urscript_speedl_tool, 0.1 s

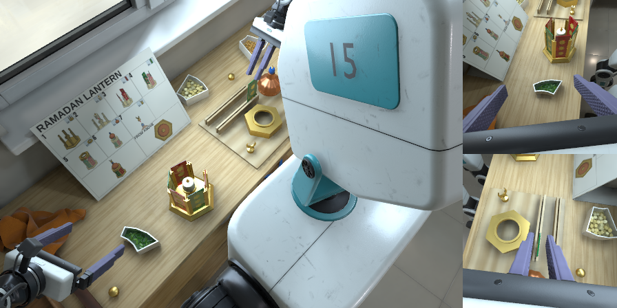R 77 811 793, -36 85 -40, -74 0 67, 24. L -312 735 208, 25 74 62, 93 0 -37, 128. Base. Camera 978, 0 86 51, 100 0 0

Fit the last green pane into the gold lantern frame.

speedl(in_tool([-0.021, -0.001, 0.034, 0.00, 0.00, 0.00]), a=5) # right
rq_move(207) # right
speedl(in_tool([0.000, 0.000, 0.000, 0.00, 0.00, 0.00]), a=5) # left
rq_move(0) # left
set_base([0.000, 0.000, 0.00])
